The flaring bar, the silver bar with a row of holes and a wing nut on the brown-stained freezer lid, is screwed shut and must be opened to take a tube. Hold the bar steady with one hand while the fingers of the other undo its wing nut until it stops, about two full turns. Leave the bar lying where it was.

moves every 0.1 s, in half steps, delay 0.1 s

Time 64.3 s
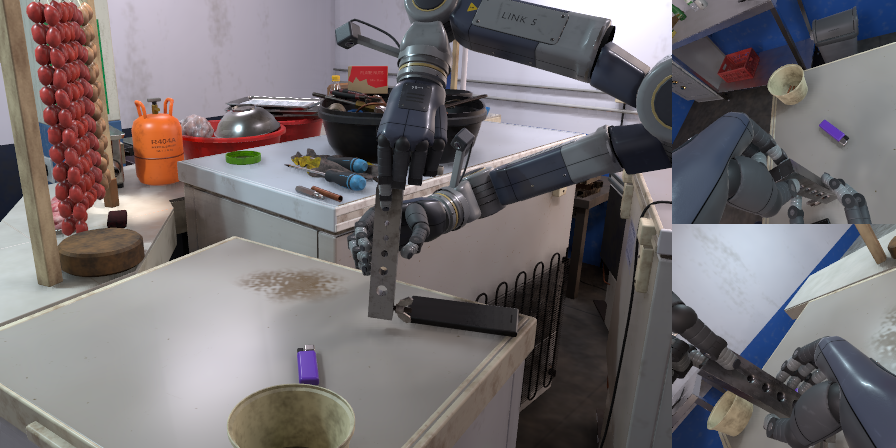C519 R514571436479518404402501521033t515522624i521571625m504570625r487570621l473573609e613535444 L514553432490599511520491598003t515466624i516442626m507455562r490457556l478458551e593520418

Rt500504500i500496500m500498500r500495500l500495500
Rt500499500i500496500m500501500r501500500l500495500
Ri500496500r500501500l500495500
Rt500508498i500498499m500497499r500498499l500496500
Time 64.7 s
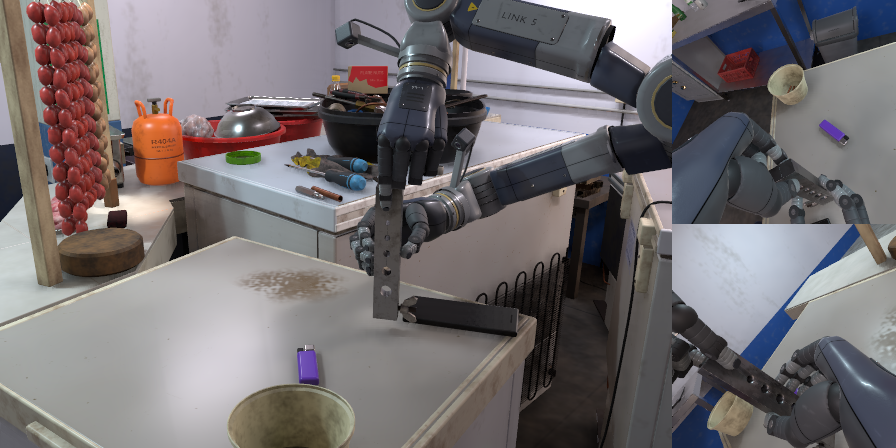C519 R515571436479518404402501521031t515522625i521567625m504568625r488568622l473567609e613535444 L515553431490599511520491598003t515466624i516442626m507455562r490457556l478458551e593520418

Rt502524494i499491497m501493498
Rt503536488i499484495m501490497r500496499
Rt504538485i499482494m501489496r501495499
Ri500481494m500488496
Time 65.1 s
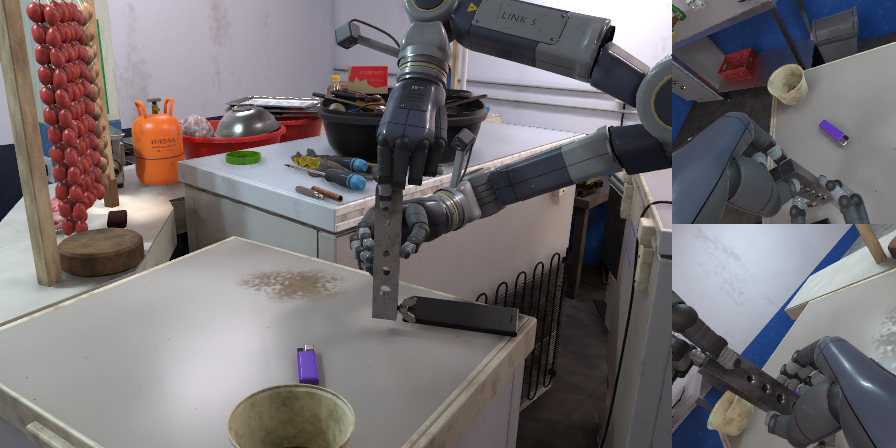C519 R515571435479518404402501521026t515525624i521566625m504567625r487568622l472564609e613535444 L514553431490599511520491598003t515466624i516442626m507455562r490457556l478458551e593520418

Rr501494498
Ri499480493
hold
hold
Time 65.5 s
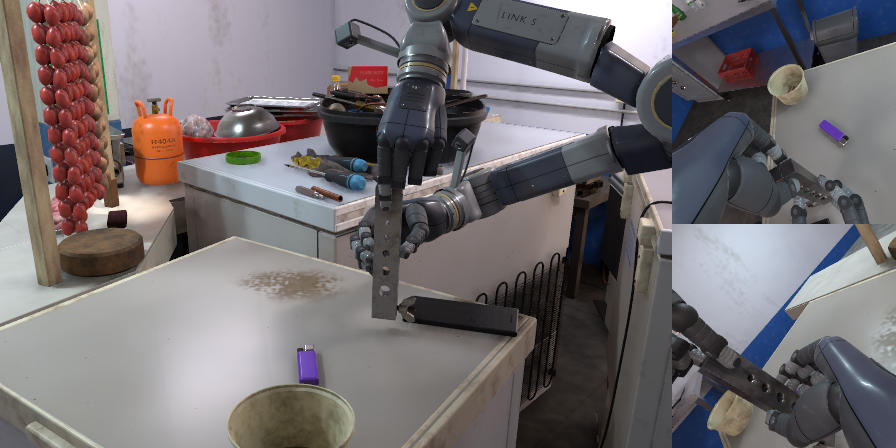C519 R515571436479518404402501521026t515526624i521566625m504567625r488568621l472564609e613535444 L514553431490599511520491598003t515466624i516442626m507455562r490457556l478458551e593520418

hold
hold
hold
hold
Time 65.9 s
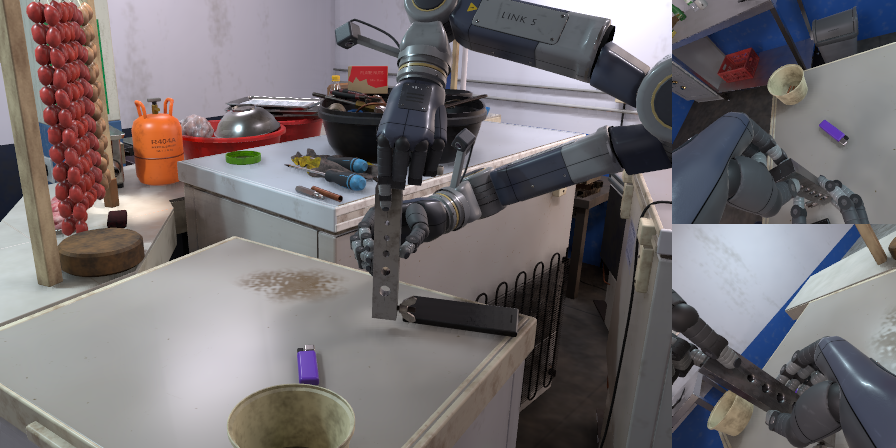C519 R515571436479517404402501521026t515526624i520566625m504567625r488568621l472564609e613535444 L514553431490599511520491598003t515466624i516442626m507455562r490457556l478458551e593520418

Rr500495499
hold
hold
hold
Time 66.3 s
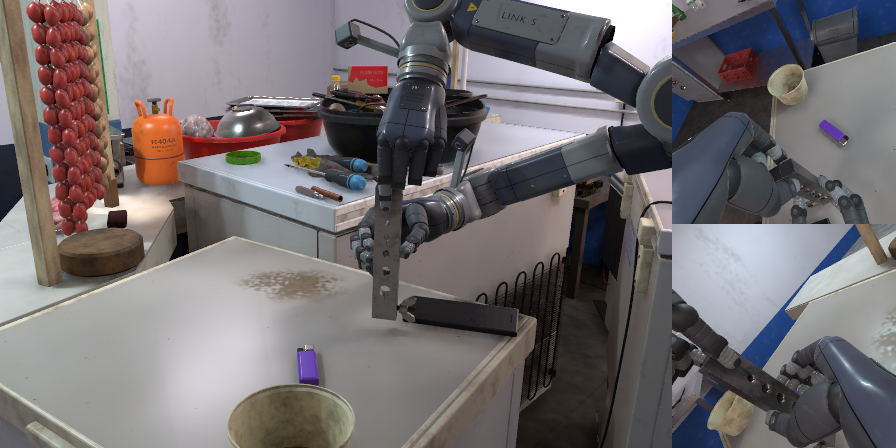C519 R515571436479517404402501521026t515526624i520566625m504567625r487568622l472564609e613535444 L514553431490599511520491598003t515466624i516442626m507455562r490457556l478458551e593520418

hold
Lt504481493i504519492
Lt499500500i500501500
Lt499502500i499499500
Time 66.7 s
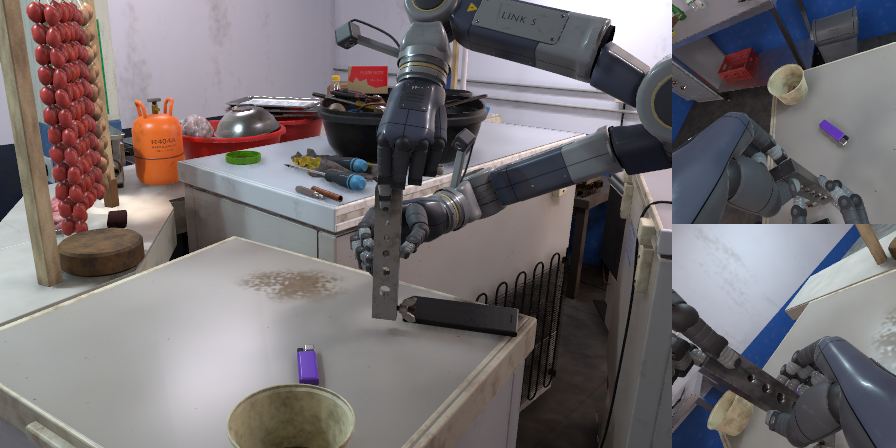C519 R515571436479518404402501521026t515526624i520566625m504567625r487568622l472564609e613535444 L514553431490599511519491598004t517467624i520442626m507455562r490457556l478458551e593520418

Lt498502500i497498500
Lt500503499i499497499
Lt500506500i498493499m500500502r500501502l500501501
Lt500504500m500501507r500500504l501502505
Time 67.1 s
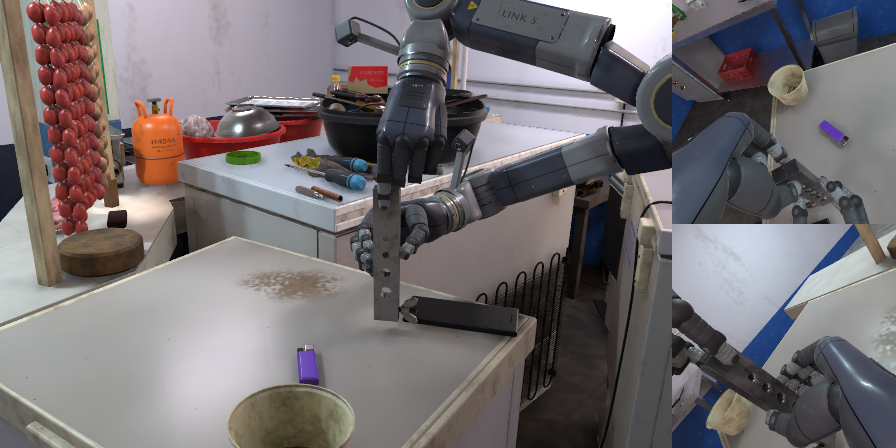C519 R515572436479518404402501521026t515526624i520566625m503567625r487567622l472564609e613535444 L514552431490599511520491598009t515470624i517439626m507455562r490457556l478458551e593520418

Lt500502501i499496500m500501505r500501504l500501504
Lt500499500m500501507r500503504l501502504
Lm500500505r500502504l500501504
Li500501500m500500505r500501505l501501504
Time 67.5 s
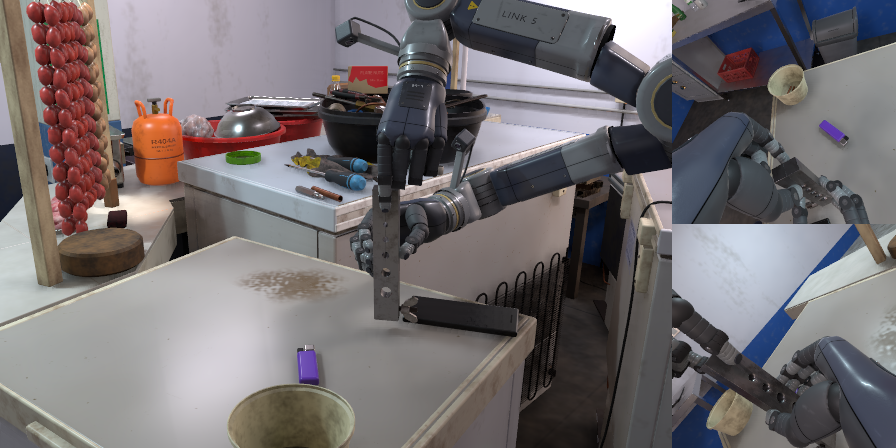C519 R515572436479518404402501521026t515526624i520566625m503567625r487567622l472564609e613535444 L514552431490599511520491598014t515473624i515433626m507457570r490459561l478461556e593520418

hold
L504492498
L506480496m499500501r500500501l500500501
L506468494500510502500
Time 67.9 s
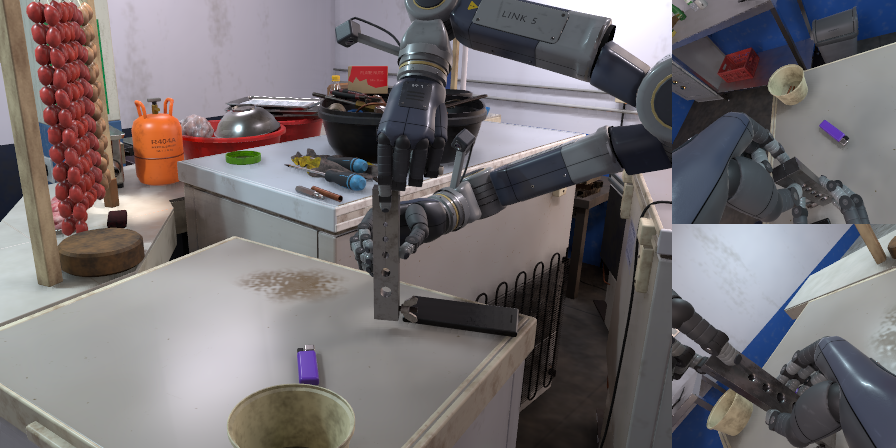C519 R515572436479518404402501521026t515526624i520566625m503567625r487567622l472564609e613535444 L515551431490599511520491598013t515473624i515434626m507456573r490460565l479461559e593520418

L508460495498528504500
L508458495496544506500
L508460495494556508500
R502496498500502498500 L509470491491564509500
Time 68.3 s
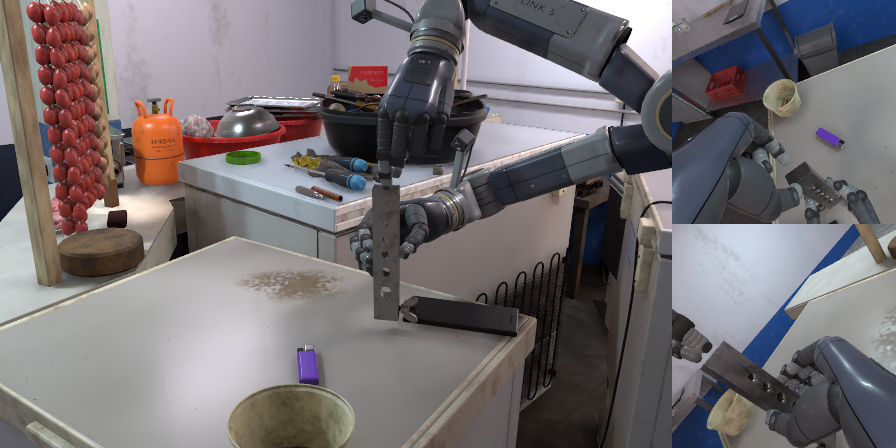C519 R515572436479518404402501521026t515526624i520566625m503567625r487567622l472564609e613535444 L516543430489599512543494590013t515472624i515434626m506457574r490460566l479461560e595527414

R498498498499506492500 L509482487491568513500
R496498498495510484500 L509494483493570518500
R494500496494514476500 L511506479493570520500
R490502493492518469500 L513516477494568524500
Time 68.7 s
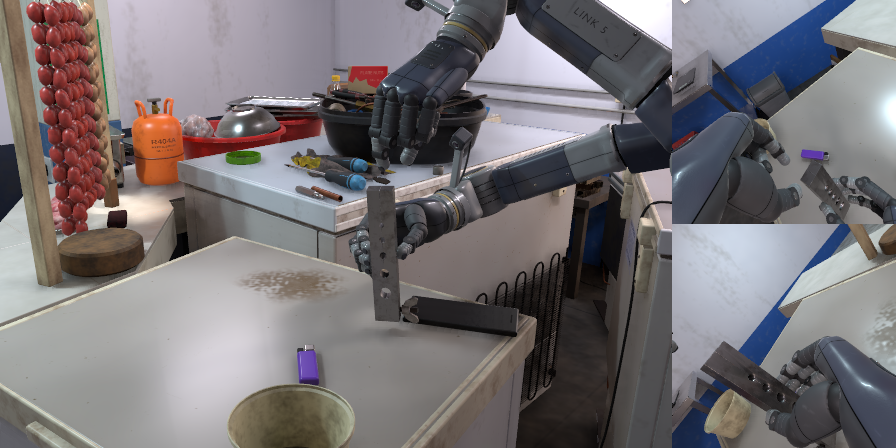C519 R513572435476517405404510526026t515526624i520566625m503567625r487567622l472564609e614533441 L517540427484598512582506557013t515472624i515434626m506457574r490460566l479461560e603541403

R488502493490522465500e496466472 L516524475494568526500
R488500493490522463500e492460471 L516528473494568526500
R488500493490522463500e490458473 L514530471494568526500
R488502493490522463500e485454477 L512530471496568528500
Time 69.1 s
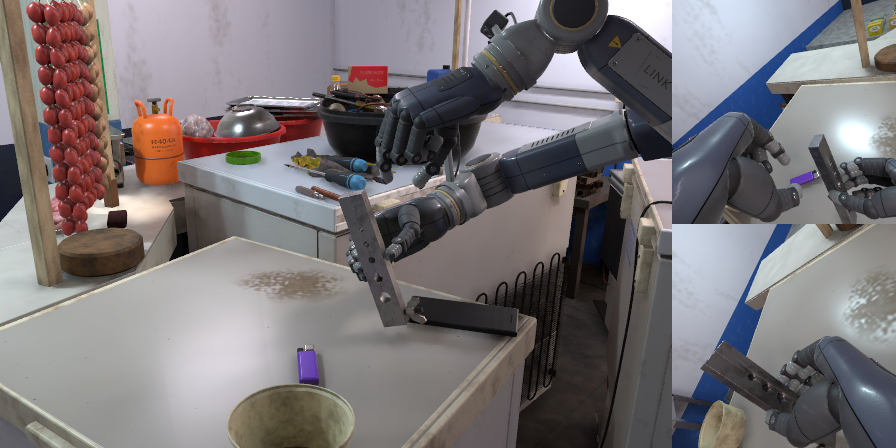C519 R510573434466519408416537539026t515526624i520567625m503567625r487567622l472564609e613525435 L519546422474595518597525509013t515472624i515434626m506457574r490460566l479461560e616553390

R486502493488522463500 L512530473496568528500
R486500493488522463500 L512530471494568526500
R486500495490522463500 L510532471494568526500
R486500495490522463500 L510532471496568526500
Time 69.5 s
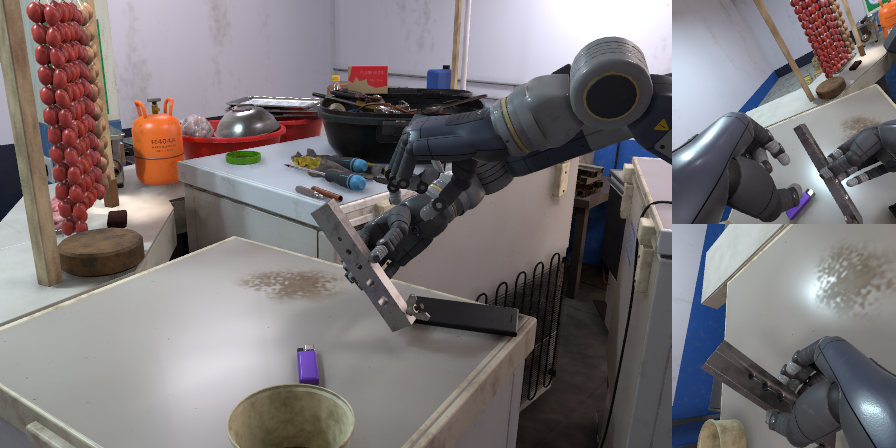C519 R506574432456522413437562547026t515526624i520567625m503567626r487568622l472564609e609514431 L521552416468590529582542460013t515472624i515434626m506457574r490460566l479461560e624557381

R488502495490522461500 L510530473496568526500
R488500493490520465500 L508530474494570528500
R488498495492518471500 L508532476494570528500
R492498497494514476500 L505536482496564524500
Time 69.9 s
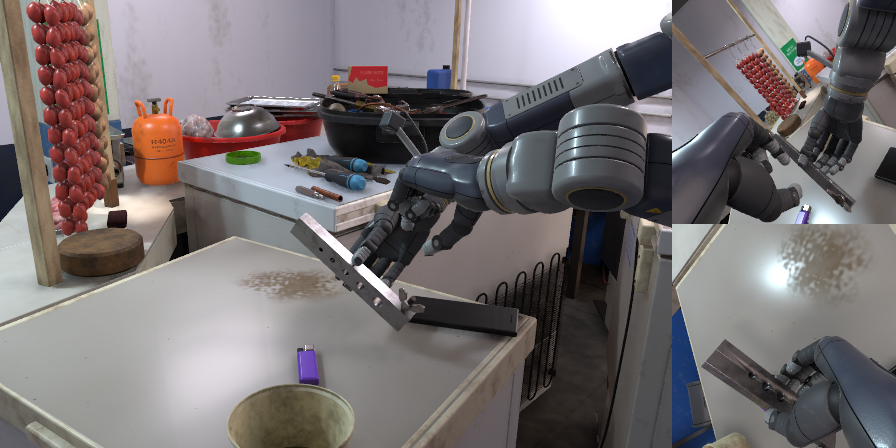C519 R503576431450529419464578550026t516527624i520567625m503567626r487567622l472564609e603503431 L522559410469585543542553426013t515472624i515434626m506457574r490460566l479461560e617553375

R496498500495512482500 L500542494497552520500
R500498500497508490500e483484509 L498540506497536514500
R502496500498502496500 L497532514497516508500
L499520514
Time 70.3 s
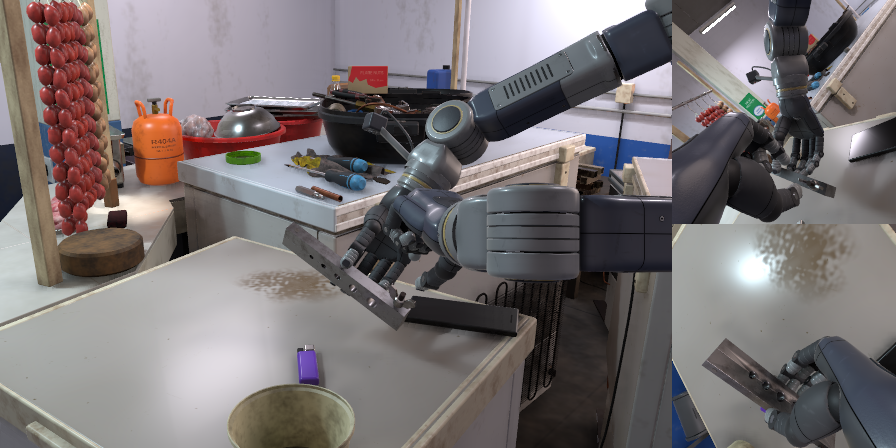C519 R501576430447532422477583550026t516527624i520567625m503567626r487567622l472564609e600499433 L522568410474582551508555417013t515472624i515434626m506457574r490460566l479461560e609548372

L501508508
L502500504
hold
hold
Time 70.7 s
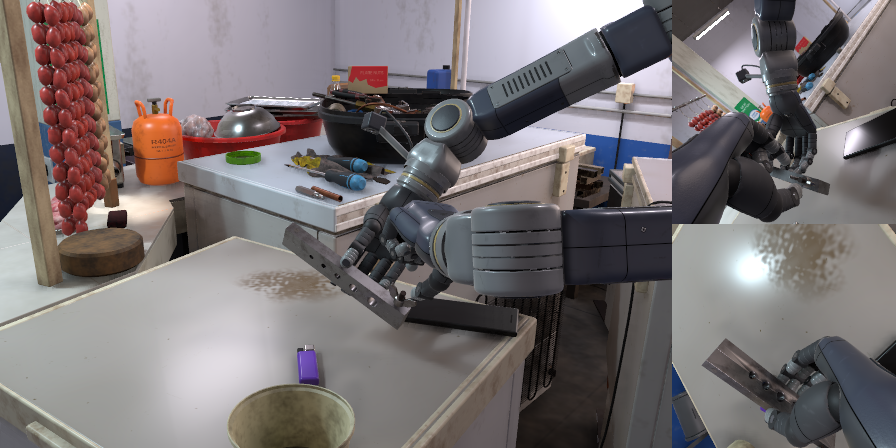C519 R501576430447533421477583550026t516527624i520567625m503567626r487567622l472564609e600499433 L521570411473582551508554416013t515472624i515434626m506457574r490460566l479461560e608548372

hold
L504498502
R504494506 L504498504
L504500504
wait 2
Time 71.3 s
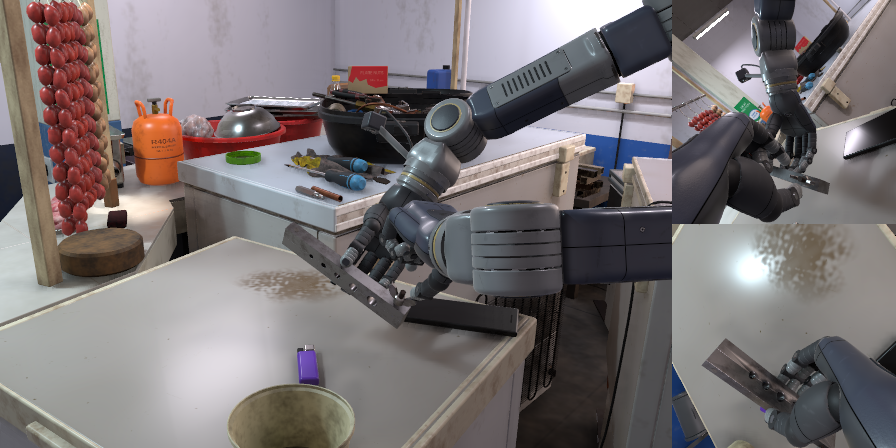C519 R501576431447533421477583550026t516527624i520567625m503567626r487567622l472564609e600499433 L521570411473582551508554416013t515472624i515434626m506457574r490460566l479461560e609548372

hold
L497500508496504494500
L491506515491504487500
L491512517493502492500
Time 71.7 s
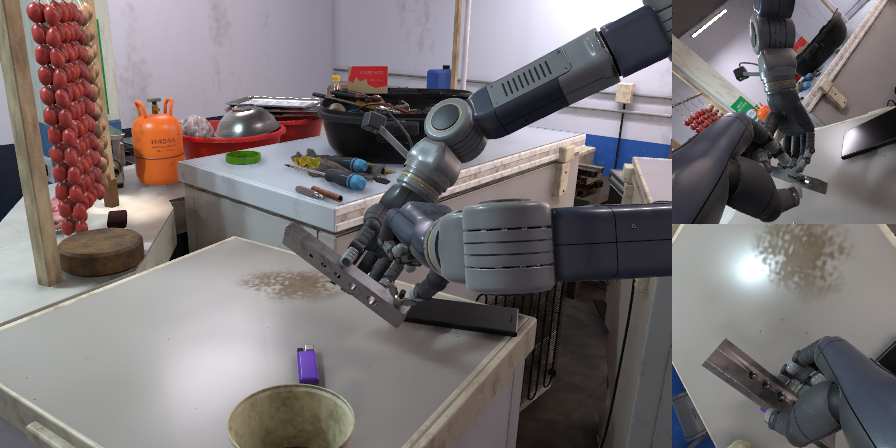C519 R501576431447533421477583550026t516527624i520567625m503567626r487567622l472564609e600499433 L520571413478585549509551415013t515472624i515434626m506457574r490460566l479461560e605546372

L495518516
L497522514500500500500
L497520514
L499516514
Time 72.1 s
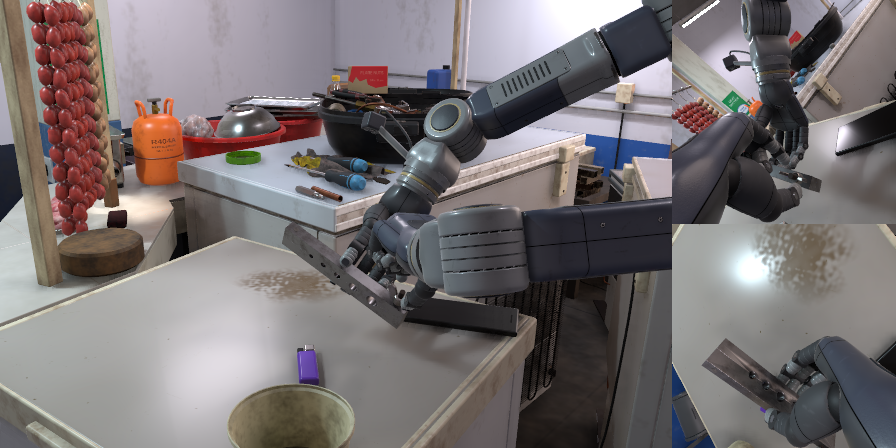C519 R501576431447533421477583550026t516527624i520567625m503567626r487567622l472564609e600499433 L519576416480585548509550414013t515472624i515434626m506457574r490460566l479461560e604545374

L499514510
L500508506
hold
L504498502
